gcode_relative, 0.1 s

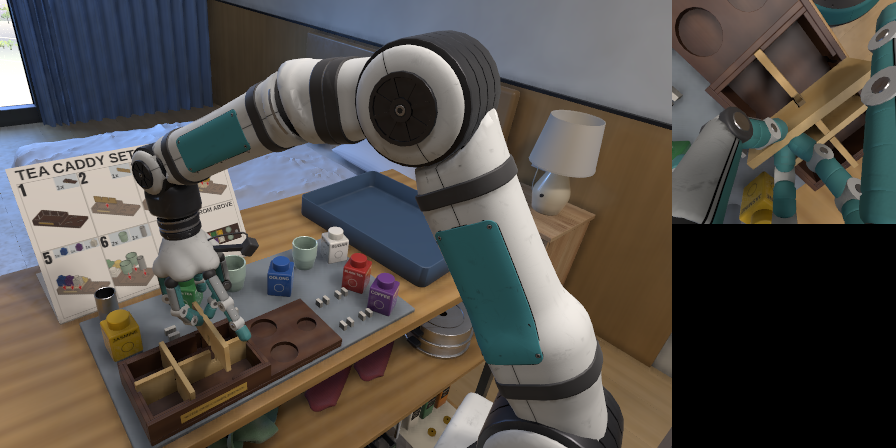R 569 27 127, -20 -1 -98, 32 94 -7, 4, tips 0 -9 143, 98 -32 141, 6 9 144, -6 9 144, -89 -29 145. Camera 89 378 651, 48 -72 -51, -80 -59 8

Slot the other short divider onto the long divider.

G91 G1 X-0.3 Y-0.7 Z-2.2 A0.6 B0.2 C0.5 S9.3
